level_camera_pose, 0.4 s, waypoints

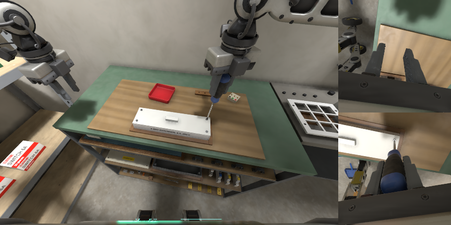R 150 243 290, 0 100 0, 97 0 24, 29. L -339 281 324, 0 100 0, 19 0 98, 33. Base. Head 0 50. Camera 450, 0 77 64, 100 0 0
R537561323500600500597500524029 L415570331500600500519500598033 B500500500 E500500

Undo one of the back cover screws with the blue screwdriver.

R537560322501600500598500519000
